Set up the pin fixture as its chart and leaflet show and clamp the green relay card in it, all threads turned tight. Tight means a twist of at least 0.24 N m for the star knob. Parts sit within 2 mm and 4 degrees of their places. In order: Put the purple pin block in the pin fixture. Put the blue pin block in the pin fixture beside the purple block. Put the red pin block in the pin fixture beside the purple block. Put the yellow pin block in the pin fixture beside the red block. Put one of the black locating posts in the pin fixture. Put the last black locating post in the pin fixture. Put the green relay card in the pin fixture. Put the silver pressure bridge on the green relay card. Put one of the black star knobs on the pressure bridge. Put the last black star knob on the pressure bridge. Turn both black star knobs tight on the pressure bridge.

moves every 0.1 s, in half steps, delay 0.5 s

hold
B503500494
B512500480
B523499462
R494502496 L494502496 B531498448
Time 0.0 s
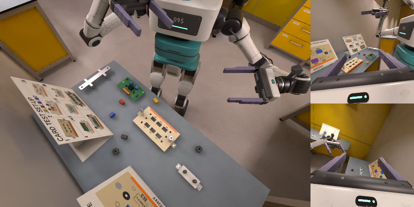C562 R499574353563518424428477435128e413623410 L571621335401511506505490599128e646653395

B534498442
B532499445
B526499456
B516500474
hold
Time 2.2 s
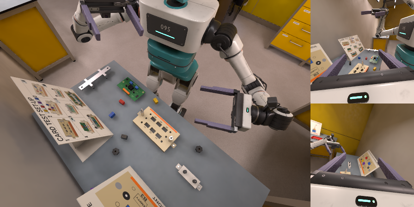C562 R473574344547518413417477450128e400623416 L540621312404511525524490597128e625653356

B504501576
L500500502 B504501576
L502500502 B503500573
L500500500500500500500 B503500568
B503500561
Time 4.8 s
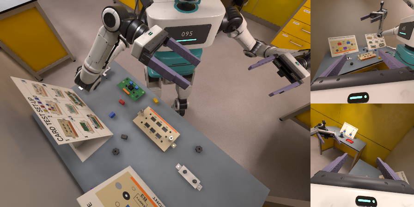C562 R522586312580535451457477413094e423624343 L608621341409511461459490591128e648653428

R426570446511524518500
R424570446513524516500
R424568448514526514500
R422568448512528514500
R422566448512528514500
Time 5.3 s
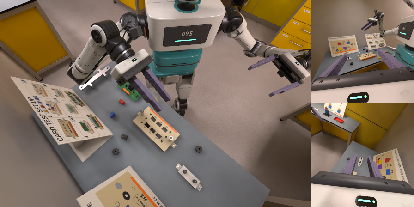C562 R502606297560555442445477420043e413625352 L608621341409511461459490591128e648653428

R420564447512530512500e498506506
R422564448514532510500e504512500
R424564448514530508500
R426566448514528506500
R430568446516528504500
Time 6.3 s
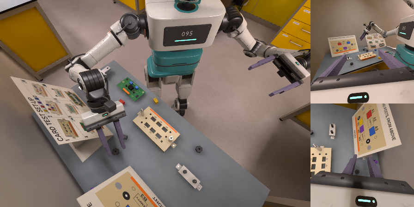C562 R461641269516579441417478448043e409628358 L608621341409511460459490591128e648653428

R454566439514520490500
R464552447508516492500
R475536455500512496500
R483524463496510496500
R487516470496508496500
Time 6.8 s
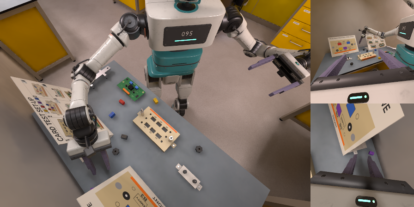C562 R443663252505590457406489467043e420630347 L608621341409511460459490591128e648653428

R489512470494506498500
R491508472490506500500
R495504482
hold
hold
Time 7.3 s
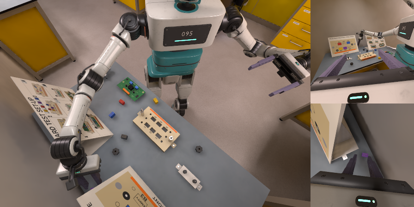C562 R435675240506592461402497479043e429627340 L608621341409511460459490591128e648653428

hold
R500522500
R500542500
R500546500500500498500
R500536502
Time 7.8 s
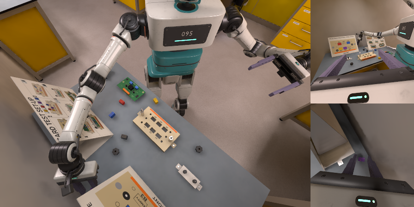C562 R433677235505590457402497483043e430627339 L608621341409511461459490591128e648653428

R500520502
R500506500
hold
R500500500500500500483
hold
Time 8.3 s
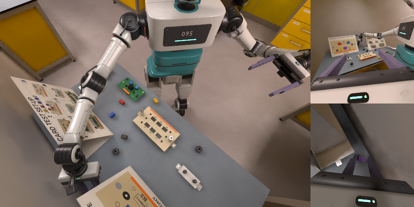C562 R433684235506590457402498483043e431631340 L608621341409511461459490591128e648653428

hold
hold
hold
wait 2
R500500500500500500495
hold
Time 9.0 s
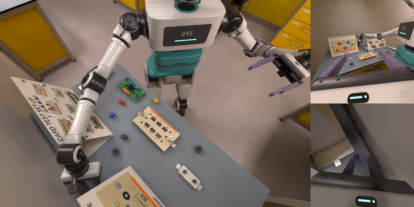C562 R433686236506590457402498483030e431631340 L608621341409511461459490591128e648653428

hold
R500478502
R502456510
R505434532508500504500
R510426552514500506500
R518420563516502504500e482482503
R530424567518502503500
R542428565518500503500
R550432566516502500500
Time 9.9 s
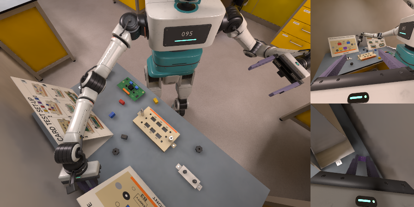C562 R433680238505590457402497483029e428629341 L608621341409511461460490591128e648653428

R560442566514504496500
R568450566512506494500e498482496
R574464570510512492500e486476504
R574478574508518492500e476472511
R572496576504522492500e471478517
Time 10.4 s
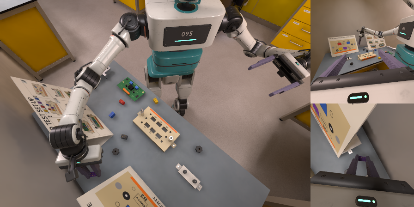C562 R441659254501595470402495483029e424624342 L608621341409511461460490591128e648653428

R570510578500528490500e469480521
R568524576498532492500e471482521
R564532574496534492500e482496515
R566534570496536494500e502510500
R570534566498536494500e516506487
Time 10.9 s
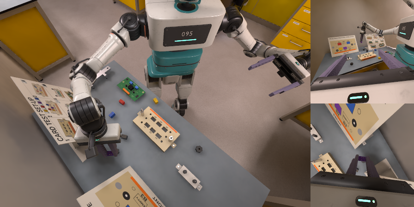C562 R459649273502597476400501495029e419619344 L608621341409511461460490591128e648653428

R580528559500536496500e533492469
R589522549502534498500e551478454
R595518535504532500500e574464442
R595516527506530500500e582456445
R575530528500530506500e579454454
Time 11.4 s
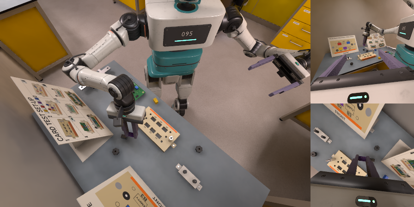C562 R477656293500596472404507526029e417618346 L608621341409511461460490591128e648653428

R549548536492530514500e575460464
R519556537487524518500e563472474
R497554534487518518500e551478484
R489544526490512514500e534492489
R489530518494508510500e522506493
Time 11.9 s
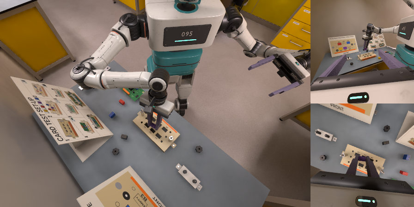C562 R499661303492596475415507552029e432611335 L608621341409511461459490591128e648653428

R494516510e512506498
hold
R500498500500500500500
hold
R500502500
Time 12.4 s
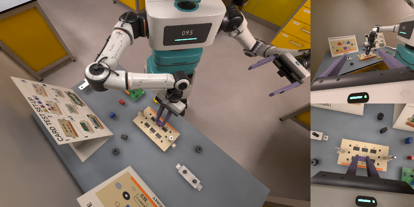C562 R504676312471590468427501568029e449605328 L608621341409511461459490591128e648653428

R500512500500498502500
R498520502502498504500
R500520502
R500518502
R498522500
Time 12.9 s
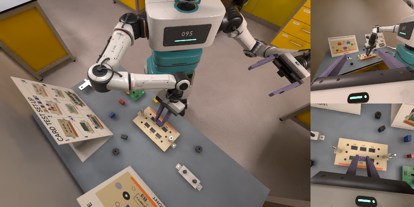C562 R503677313470590468428500569029e450605328 L608621341409511461459490591128e648653428

R500520500500500500500
R500514500
hold
hold
R500508500
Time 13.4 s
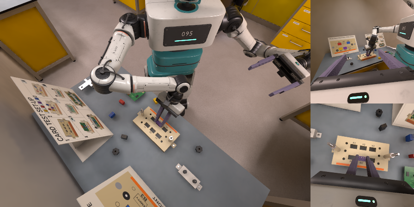C562 R503682313468590469427498568029e451607327 L608621341409511461459490591128e648653428

R500502500502500500510
hold
hold
R500500500
R500496500
R500482500
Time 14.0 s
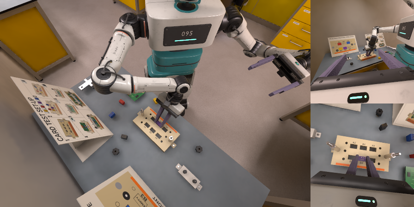C562 R503682313468589468427498568029e451608327 L608621341409511461459490591128e648653428

R502464496500498498500
R507446480500492492500
R513436462500486486500
R520438447501480482500
R524446439501474480500
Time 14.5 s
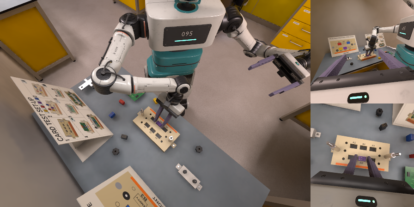C562 R503681313468589469427498568039e451607327 L608621341409511461459490591128e648653428

R526456435501474478500
R526464437501474476500
R524474441501474478500
R522480449503478480500
R517486461502484486500
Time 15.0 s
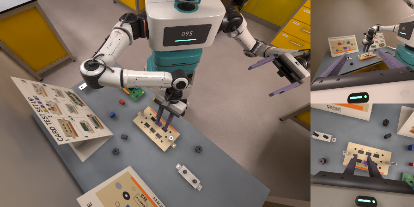C562 R507665302485593466418508557039e442600330 L608621341409511461459490591128e648653428

R511492474500488490500e492500504
R504496488e492498504
R500500496e496500502
Re500500500
hold
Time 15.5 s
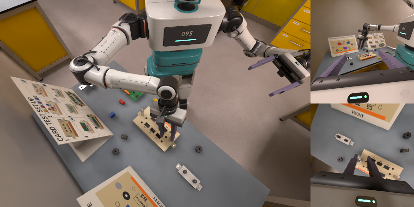C562 R513658288509594468411522539039e436600333 L608621341409511460459490591128e648653428

B500500499
B500500493
B499500483
R500500500 B498500470
R498498500 L498500500 B498500458
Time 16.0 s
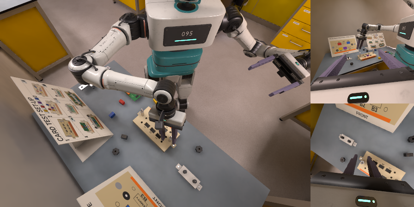C562 R514658286512594467410524536039e435600333 L608621341409511461459490591128e648653428

B497500448
R498500500 L498500498 B497500440
R498500502 B496500433
B496500428
B496501424
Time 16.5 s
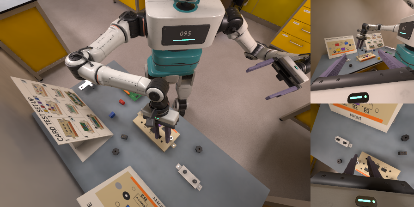C562 R505658288510594467413524542039e431600338 L603621336406511467466490593128e648653422

B496501423
L500500500500500500500 B496500425
B496500429
B496500434
B497500442
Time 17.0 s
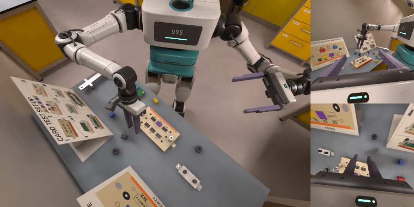C562 R467658301501594465428525565039e409600372 L575621320401511494493490599128e642653389

B497500451
L502500498 B498500461
B499500472
R502500498 B499500485
L502500500
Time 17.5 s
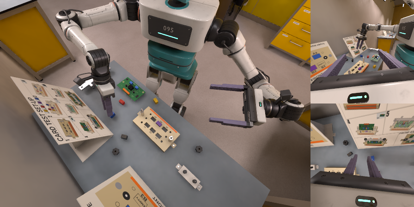C562 R438658323492594466447525581039e400600406 L546621313403511520519490598128e629653362

R502500498
hold
hold
hold
hold
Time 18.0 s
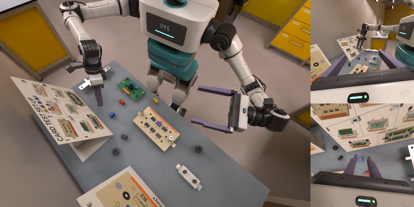C562 R429658331489594467455525586039e399600418 L536621313405511529528490596128e623653353

R506512498504492504500
R510526496506484508500
R514538492508476512500
R516542493510472514500
R516542491507472516500
R518544491507472516500
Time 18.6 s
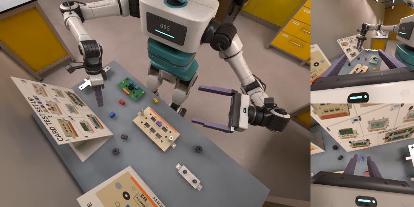C562 R429658331488594467454524585039e399600417 L537621313405511529528490596128e623653354

R516540493505474516500
R512534492504478514500
R510526494504482512500
R508518496502488508500
R504510498500494504500
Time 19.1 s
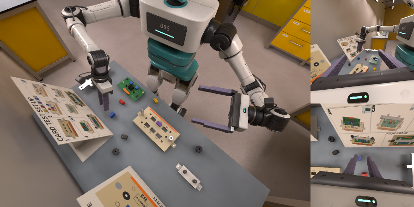C562 R433669329484594471433511573039e403603410 L537621313405511529528490596128e623653354

hold
R500500500
hold
R500504500
R500522500
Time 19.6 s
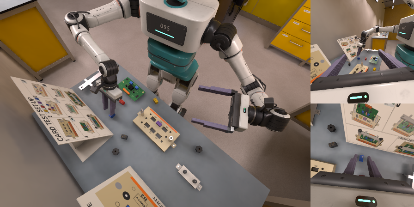C562 R436676327478593471421500561039e406605406 L537621313405511529528490596128e623653354

R500540500
R502546498
R502540500
R502522500
hold
hold
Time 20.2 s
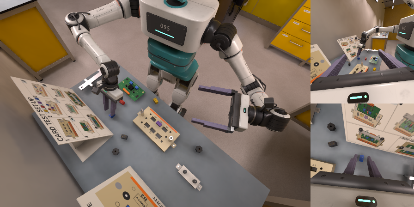C562 R436680327478593471420500560039e406608406 L537621313405511529528490596128e623653354

R500500500500500500474
hold
hold
hold
hold
hold
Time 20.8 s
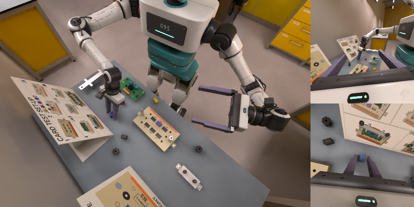C562 R437687327478593471420500560039e406611405 L537621313405511529528490596128e623653354

R504480498500496500495
R510460496500490500500
R522460493500480500500e500474498
R536474487500470500500
R544484485500464500500
R546490485500464498500
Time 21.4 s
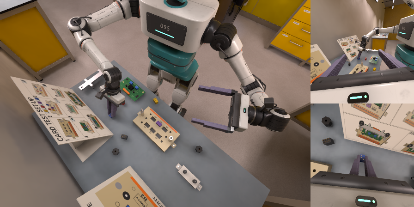C562 R437686327478593471420500560017e406610405 L537621313405511529528490596128e623653354

R547494483500464498500
R547494483500464500500
R546494485500462500500
R546494485500462498500
R544496487500464498500
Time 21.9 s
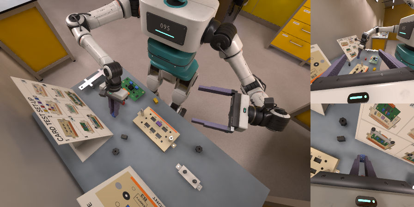C562 R445678324486593467408500539017e407606404 L537621313405511529528490596128e623653354

R544498487500464500500
R544498485498464500500
R546498487498464500500
R546498487500462500500
R546498487500462500500
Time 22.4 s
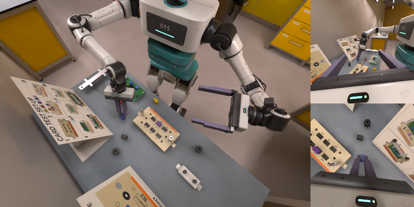C562 R458677320499593464400501504017e410606400 L537621313405511529528490596128e623653354

R544500487500464500500
R544500489500464500500
R546500489500464500500
R544500487500464500500
R540500489500466500500
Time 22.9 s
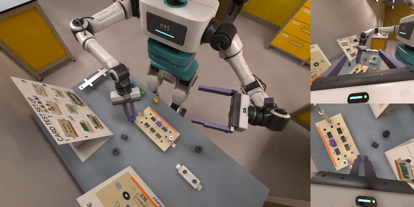C562 R471676317511593466405500469017e414607396 L537621313405511529528490596128e623653354

R536502491498468498500
R528504493498476498500
R518506495500486500500
hold
R502500500500498500500
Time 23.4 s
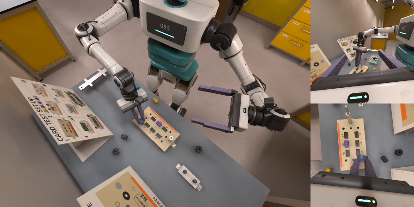C562 R482676314521593471419500442017e420609391 L537621313405511529528490596128e623653354

hold
R500500500
R500502500
R500508500
R500514500
